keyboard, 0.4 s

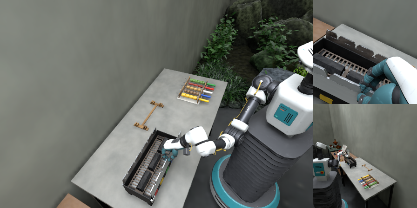R 9 843 457, -19 95 -25, -90 -7 42, 0, tips 16 42 122, 23 57 124, 7 55 124, -9 41 58, -20 37 56. Base. Camera 1030, -4 69 72, 100 6 0

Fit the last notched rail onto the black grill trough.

> a2 f15 w1
